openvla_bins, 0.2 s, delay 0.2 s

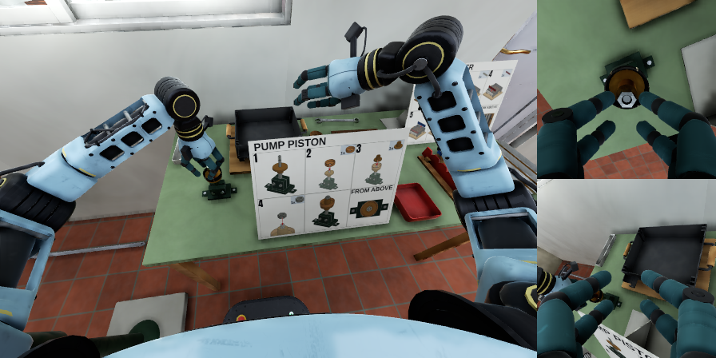R 87 -196 438, -63 -6 77, 77 -10 62, 30, tips 19 -23 131, 19 23 131, -19 23 131, -19 -23 131. L -181 -27 552, 0 60 80, 96 22 -16, 24, tips 19 20 131, 19 -20 131, -19 -20 131, -19 19 131. Base. Camera 1374, 0 -60 -80

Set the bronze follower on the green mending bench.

128 128 128 128 128 128 70 128 128 128 128 128 128 128 128 128 128 128 128 126 124 132 128 182 201 55 128 128 128 128 128 128 128 128 128 128 128 128 128 128 128
